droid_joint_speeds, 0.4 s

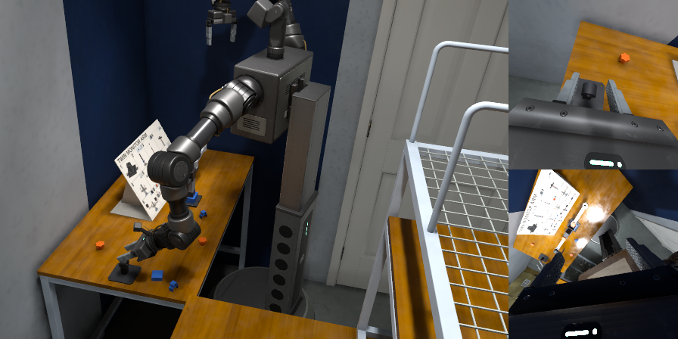R joints 159 15 -105 112 -62 63 -141, 329 -80 1481, 0 0 -100, -40 -92 0, 110. L joints 23 77 -126 89 68 -23 -88, 279 641 898, 79 20 -57, 25 -97 1, 48. Torso joints 914. Base. Camera -619 1626 2013, 35 -79 -50, -90 -44 7

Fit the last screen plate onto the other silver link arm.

[0.00, 0.00, 0.00, 0.00, 0.00, 0.00, 0.00, 0.00, -0.04, -0.06, 0.01, -0.10, 0.01, -0.01, 0.05, 0.56, 0.000, 0.000, 0.000, 0.000]
